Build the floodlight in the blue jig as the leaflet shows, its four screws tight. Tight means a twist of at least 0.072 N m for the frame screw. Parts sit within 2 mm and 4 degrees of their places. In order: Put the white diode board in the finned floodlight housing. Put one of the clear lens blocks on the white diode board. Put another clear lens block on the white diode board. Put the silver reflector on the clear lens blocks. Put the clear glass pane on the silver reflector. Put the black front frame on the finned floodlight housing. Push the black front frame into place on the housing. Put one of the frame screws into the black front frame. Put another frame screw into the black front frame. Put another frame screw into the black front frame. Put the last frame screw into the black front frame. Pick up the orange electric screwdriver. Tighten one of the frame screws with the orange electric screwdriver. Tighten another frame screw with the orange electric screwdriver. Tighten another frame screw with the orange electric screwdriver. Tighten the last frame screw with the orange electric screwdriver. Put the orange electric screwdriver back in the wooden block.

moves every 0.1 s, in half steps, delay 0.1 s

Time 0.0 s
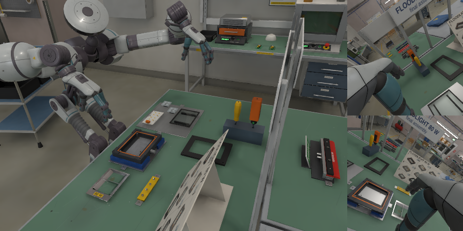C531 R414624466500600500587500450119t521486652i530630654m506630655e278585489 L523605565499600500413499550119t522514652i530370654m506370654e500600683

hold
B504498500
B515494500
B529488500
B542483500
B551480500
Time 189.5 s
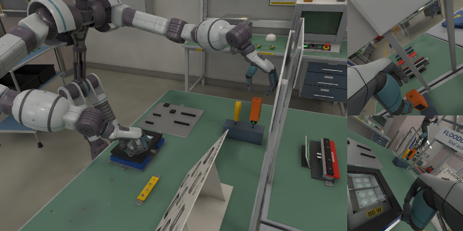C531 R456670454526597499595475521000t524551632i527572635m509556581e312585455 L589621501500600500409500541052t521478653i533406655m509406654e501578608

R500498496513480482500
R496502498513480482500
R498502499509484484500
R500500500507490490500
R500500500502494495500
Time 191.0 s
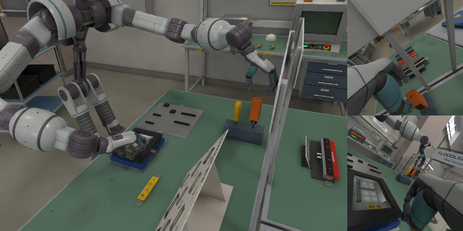C531 R456670454543588520580453537000t524551632i527572635m509556581e311602461 L589621501500600500409500541052t521478653i533406655m509406654e501578608

R500500500501496498500
R500500500
R500502500501498498500
R498502499502498496500
R498502499502498496500
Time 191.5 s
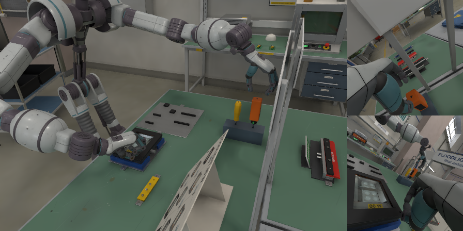C531 R456670454544587522578451539000t524551632i527572635m509556581e312604462 L589621501500600500409500541052t521478653i533406655m509406654e501578608

R500504500501498498500
R502504501501498498500
R502504501501498498500
R500502500
hold
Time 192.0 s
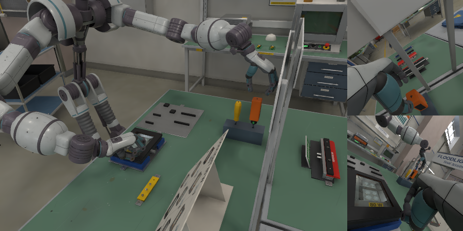C531 R456671454546586523576449540000t524551632i527572635m509556581e312606463 L589621501500600500409500541052t521478653i533406655m509406654e501578608

hold
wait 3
R499502497
hold
R500500500
hold
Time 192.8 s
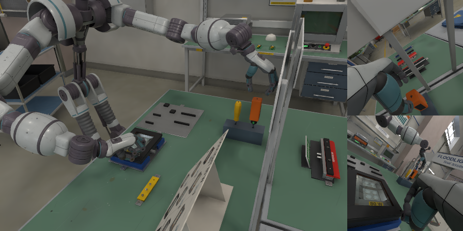C531 R456671454546586523576449540000t524551632i527572635m509556581e312606463 L589621501500600500409500541052t521478653i533406655m509406654e501578608

hold
L482500501498502499500
L460500502495504496500
Rt501501500 L432504505493506492500
L410504506491508490500
L396508502491510490500
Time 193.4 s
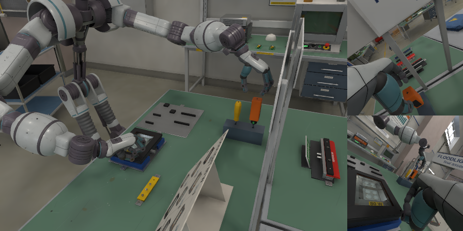C531 R456671454546586524576449540000t524551632i527572635m509556581e312606463 L581621501503600496410505543052t521478653i533406655m509406654e503584617

L392514496491510491500e504552561
L391522489489510491500e498548549
L393528485490510489500e490548537
L394532481491510490500e485548524
L398540478491510490500e483550514
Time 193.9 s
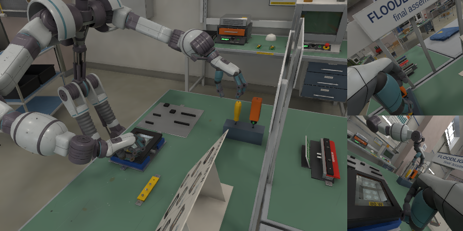C531 R456671454546586523576449540000t525551632i527572635m509556581e312606463 L554625500514598486415519549052t521478653i533406655m509406654e503599632

L400546473491508490500e480550506
L404542470491508490500
L404544470491510490500
L403548472492510488500
L403546472492508488500e471546491
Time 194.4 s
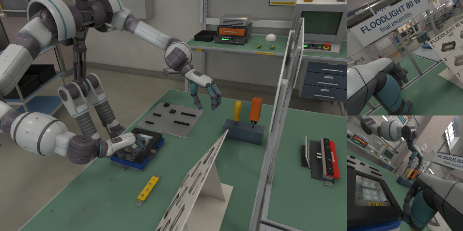C531 R456671454546586523576449540000t525551632i527572635m509556581e312606463 L528636492523595477422532554052t521478653i533406655m509406654e498612634

L406544471490508487500e470542489
L406546471492508488500e466544487
L403548472492510488500e462546483
L406546471492508488500e460544482
L406546471493508486500e459542479
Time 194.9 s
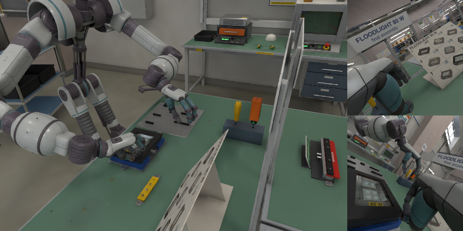C531 R456671454546586523576449540000t525551632i527572635m509556581e312606463 L503648484532589468431545557052t521478653i533406655m509406654e489624630

L409548473493508486500e460540478
L417548476492508488500e461538480
L440540482495506491500e467530485
L461530489498504495500e476520489
L483518494e489510495
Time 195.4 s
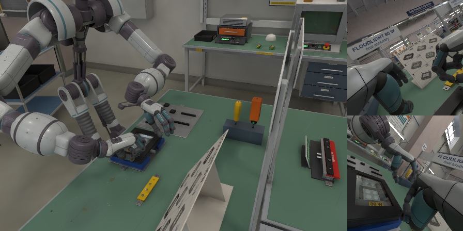C531 R456671454546586523576449540000t525551632i527572635m509556581e312606463 L481659477539583461441556558052t521478653i533406655m509406654e478634625

Le496504498
hold
hold
R498508499
R498514499
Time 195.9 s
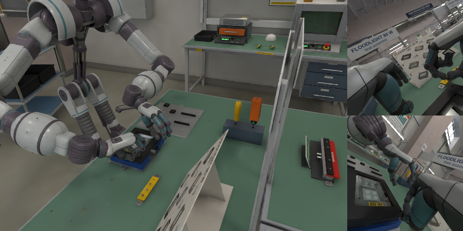C531 R456671454546586523576449540000t525551632i527572635m509556581e312606463 L479662476540583460442556558052t521478653i533406655m509406654e477635624

R500514500
R501508498 L500500500
R500504500
hold
hold
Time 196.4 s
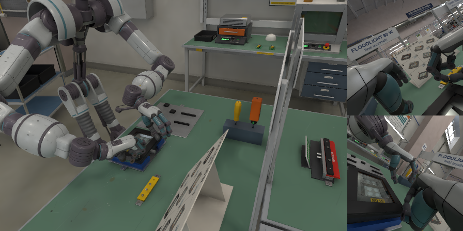C531 R456673454546586523576449540000t525551632i527572635m509556581e313608463 L479662476540583460442556558052t521478653i533406655m509406654e477636624

hold
hold
R503502499
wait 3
R502502501
hold
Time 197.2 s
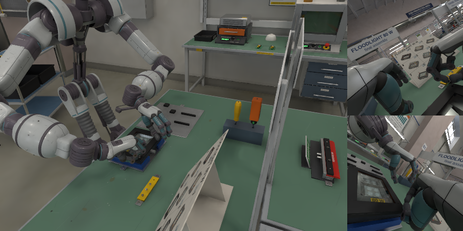C531 R456674454546586523576449540000t525551632i527572635m509556581e313608464 L479662476540583460442556558052t521478653i533406655m509406654e477636624

hold
hold
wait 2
R500502500
hold
R500502500
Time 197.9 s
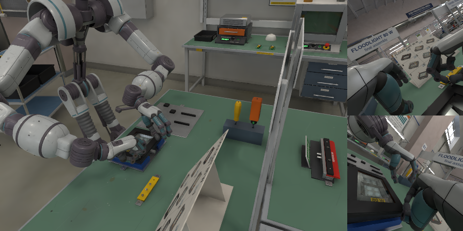C531 R456674454546586523576449540000t525551632i527572635m509556581e314608464 L479662476540583460442556558052t521478653i533406655m509406654e477636624

hold
R500502500
hold
R500502500
R500500500
hold
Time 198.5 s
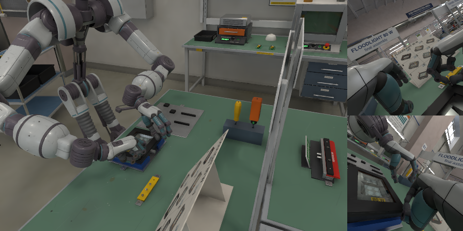C531 R456674454546586523576449540000t525551632i527572635m509556581e314608464 L479662476540583460442556558052t521478653i533406655m509406654e477636624

hold
hold
hold
hold
R500498500502500501500
R501494498504500502500
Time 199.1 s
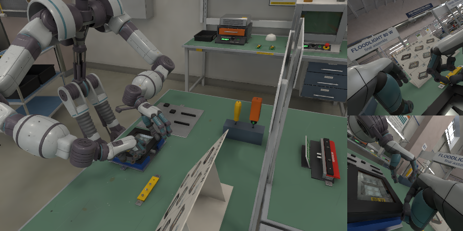C531 R456674454546586524576449540000t525551632i527572635m509556581e314608464 L479662476540583460442556558052t521478653i533406655m509406654e477636624

R501496498507500503500
R500498500511500505500
R500500500513500506500
R501498498513500506500
R501500498512500508500
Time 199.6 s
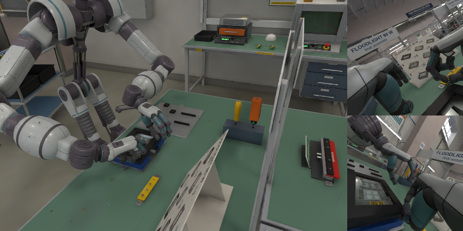C531 R456673454542585531578448535000t525551632i527572635m509556581e315609463 L479662476540583460442556558052t521478653i533406655m509406654e477636624

R500502500512500508500
R502500501509500504500
R500500500505500502500
R500500500504500502500
hold
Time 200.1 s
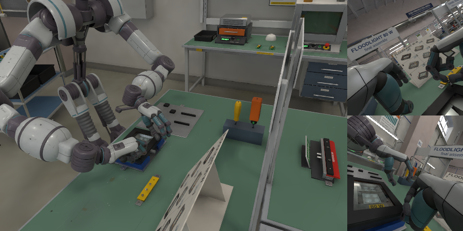C531 R456674454538584538581449531000t525551632i527572635m509556581e318609463 L479662476540583460442556558052t521478653i533406655m509406654e477636624

hold
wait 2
R500502500
hold
R500502500
R500502500
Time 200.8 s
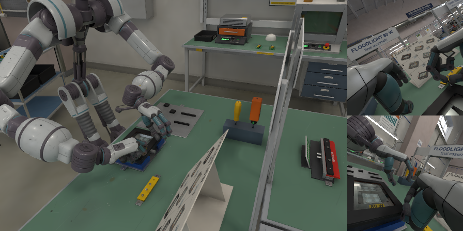C531 R456674454538584538581449531000t525551632i527572635m509556581e318610463 L479662476540583460442556558052t521478653i533406655m509406654e477636624

hold
R500502500
hold
R500502500
hold
R500502500
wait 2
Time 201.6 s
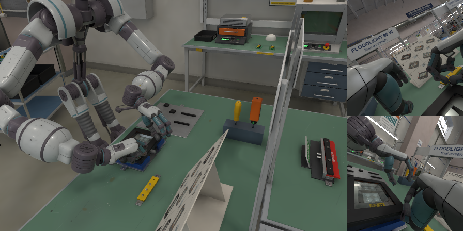C531 R456675454538584538581449531000t525551632i527572635m509556581e318610463 L479662476540583460442556558052t521478653i533406655m509406654e477636624

R500502500
hold
hold
hold
R500502500
hold
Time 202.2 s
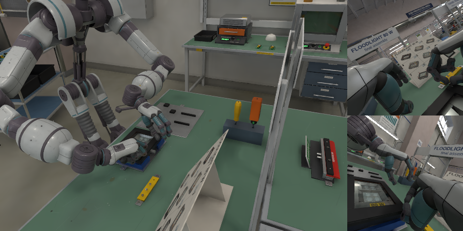C531 R456675454538584538581449531000t525551632i527572635m509556581e319610463 L479662476540583460442556558052t521478653i533406655m509406654e477636624

hold
hold
R500502500
hold
Rt500502499i500498500
R500500500
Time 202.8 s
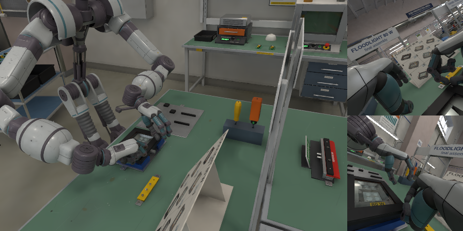C531 R456675454538584538581449531000t525551632i527572635m509556581e319611464 L479662476540583460442556558052t521478653i533406655m509406654e477636624

hold
hold
Ri500497499
hold
hold
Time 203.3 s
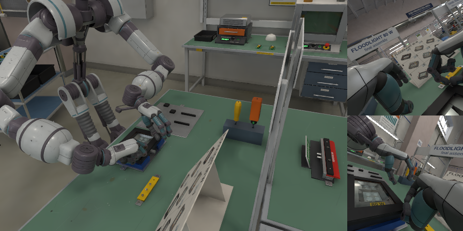C531 R456675454538584538581449531000t525551632i527572636m509556581e319611464 L479662476540583460442556558052t521478653i533406655m509406654e477636624

R500498500498498504500t501502499
R502496501497498507500
R503496499493498510500
R502498501495498511500
R502498501
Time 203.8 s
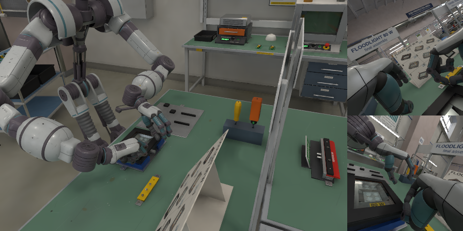C531 R456675454534587536582454533000t525551632i527572636m509556581e320608462 L479662476540583460442556558052t521478653i533406655m509406654e477636624

hold
hold
hold
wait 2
R500502500
hold
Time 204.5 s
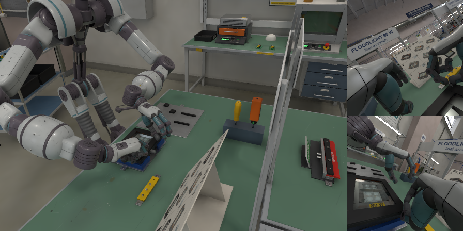C531 R456675454531588536583456534000t525551632i527572636m509556581e320607462 L479662476540583460442556558052t521478653i533406655m509406654e477636624

hold
hold
R500502500
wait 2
R502502501
hold
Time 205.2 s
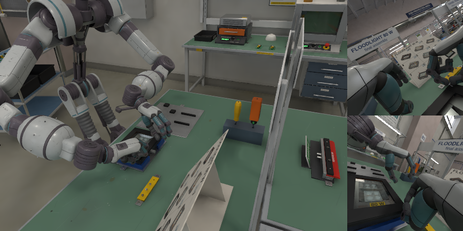C531 R456675454531588536583456534000t525551632i527572636m509556581e320608462 L479662476540583460442556558052t521478653i533406655m509406654e477636624

hold
hold
R498502499
hold
R500500500
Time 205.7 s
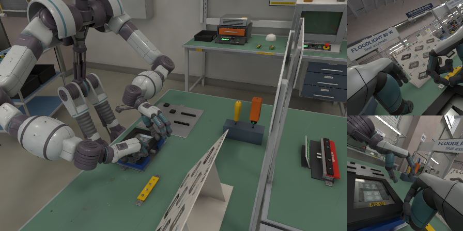C531 R457676454532588536583456534000t525551631i527572636m509556581e321608462 L479662476540583460442556558052t521478653i533406655m509406654e477636624

Rt500501500i501497498
hold
hold
hold
hold
